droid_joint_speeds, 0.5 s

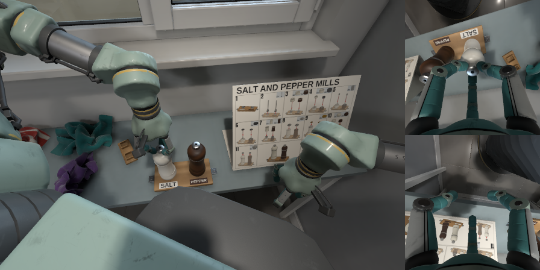R joints 80 35 -95 128 -137 105 142, 365 -122 88, 0 0 -100, -15 99 0, 63, tips 0 -40 147, 34 20 147, -34 20 146. L joints 119 55 -126 142 -113 84 -168, 321 249 171, 0 0 -100, -71 71 0, 19, tips 0 17 146, 14 -9 146, -15 -9 145. Torso joints 363. Base. Head 21 52. Camera 95 28 610, 57 22 -79, 37 -93 0

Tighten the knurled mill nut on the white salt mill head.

[0.00, 0.00, 0.00, 0.00, 0.00, 0.00, 0.00, 0.56, 0.000, 0.000, 0.000, 0.000, 0.000, 0.000, 0.000, 0.000, 0.000, -0.15, 0.06, 0.21, 0.00, -0.06, 0.16, 1.42, 0.80, 0.000, 0.023, 0.004, 0.024, -0.016, 0.006, -0.025, -0.014, 0.006, 0.000, 0.000, 0.000, 0.000, 0.00, 0.00]
